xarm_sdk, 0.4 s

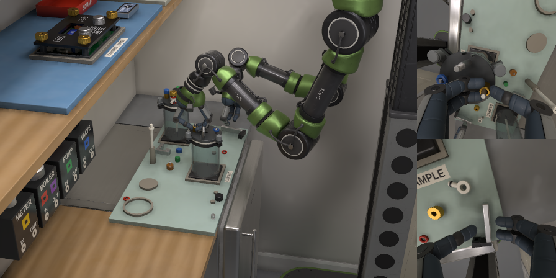R 462 -205 51, 0 0 -100, -20 -98 0, 28, tips 0 -23 129, 12 22 130, -12 22 130. L 523 100 175, -10 -1 -99, 99 11 -10, 5, tips 0 12 129, 12 -11 130, -12 -11 131. Base. Camera 124 1795 1117, 18 -85 -49, -98 -21 0
right.set_servo_cartesian([462.5, -205.5, 50.5, -180.0, -0.2, -11.6])
right.set_gripper_position(189)
right.move_thumb(0.0, -23.2, 129.4)
right.move_index(11.5, 22.1, 130.2)
right.move_middle(-11.5, 21.6, 130.4)
left.set_servo_cartesian([522.6, 99.6, 175.3, -174.2, -0.3, 96.0])
left.set_gripper_position(35)
left.move_thumb(0.0, 11.6, 129.0)
left.move_index(11.5, -10.7, 130.4)
left.move_middle(-11.5, -10.7, 130.6)
base.move(0.0, 0.0, 0.0)

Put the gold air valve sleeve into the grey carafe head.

right.set_servo_cartesian([462.3, -206.1, 42.7, -180.0, -0.2, -12.1])
right.move_thumb(0.0, -23.3, 129.3)
right.move_index(11.5, 22.2, 130.2)
right.move_middle(-11.5, 21.7, 130.3)
left.set_servo_cartesian([522.5, 100.0, 172.7, -174.2, -0.3, 96.0])
left.set_gripper_position(0)
left.move_thumb(0.0, 7.7, 126.9)
left.move_index(11.5, -6.9, 128.5)
left.move_middle(-11.5, -7.3, 128.9)
base.move(-0.1, 0.1, 0.0)
